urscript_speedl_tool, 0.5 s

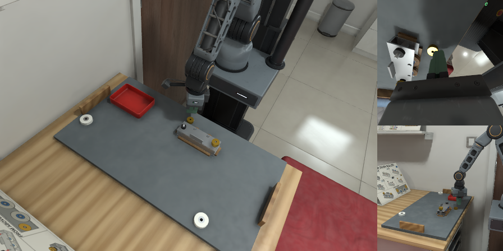R 90 660 595, 0 100 -1, 0 1 100, 0. Camera 726, 9 78 62, 99 -12 0

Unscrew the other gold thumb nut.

speedl(in_tool([-0.050, -0.094, -0.043, 0.00, 0.01, 1.13]), a=5)
rq_move(155)
